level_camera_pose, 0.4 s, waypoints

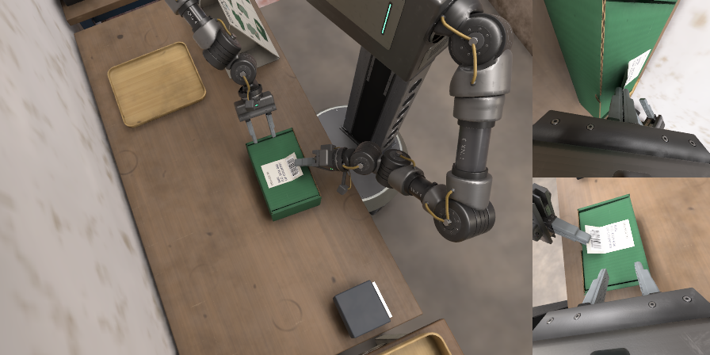R -82 1186 571, 21 77 -61, -95 0 -32, 47. L 23 1221 495, -86 49 16, -52 -84 -18, 0. Base. Camera 1325, -6 94 35, 100 6 0
R479796393521577439405500468047 L506805374414549516448416482000 B500500500

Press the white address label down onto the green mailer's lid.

R484800379520576439405499468047 L506806374415550516448416482000
